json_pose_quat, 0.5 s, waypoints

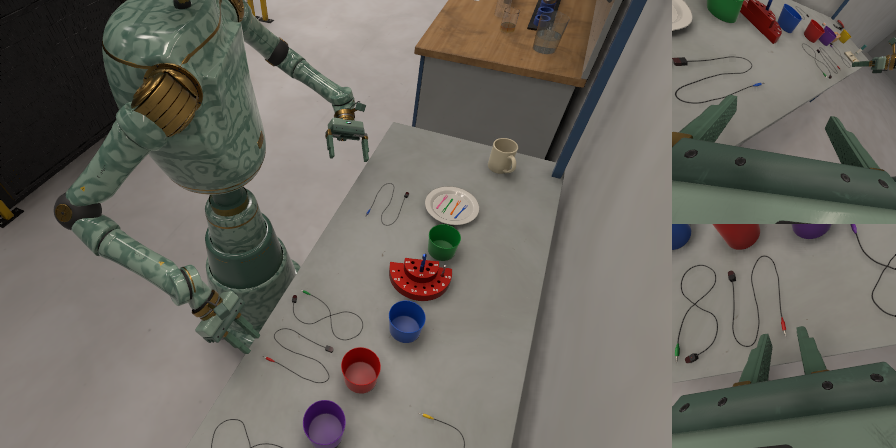R 188 -531 73, 61 -23 -76, -35 -94 0, 32. L 393 102 118, 16 -90 -40, -89 -30 34, 110. Base. Camera 450 -994 1033, -6 66 -75, 100 7 -2
{"right": {"position": [0.188, -0.531, 0.073], "rotation": [0.061, 0.922, -0.169, 0.342], "gripper": 0.032}, "left": {"position": [0.393, 0.102, 0.118], "rotation": [0.427, 0.729, -0.408, 0.346], "gripper": 0.110}, "base": [0.000, 0.000, 0.000]}

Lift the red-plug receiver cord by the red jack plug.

{"right": {"position": [0.228, -0.542, 0.015], "rotation": [0.060, 0.925, -0.165, 0.337], "gripper": 0.024}, "left": {"position": [0.393, 0.101, 0.118]}}
